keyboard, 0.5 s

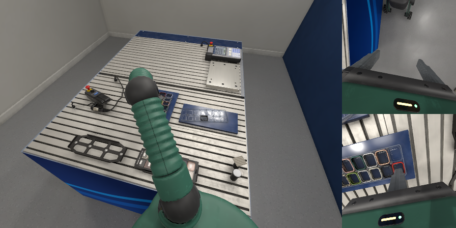R -120 711 617, 0 100 0, -25 0 -97, 0. L -569 441 -27, 0 100 0, -27 0 -96, 110. Base. Head -74 48. Camera 777, 0 75 66, 100 0 0

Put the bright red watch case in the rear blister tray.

R> f29 e1
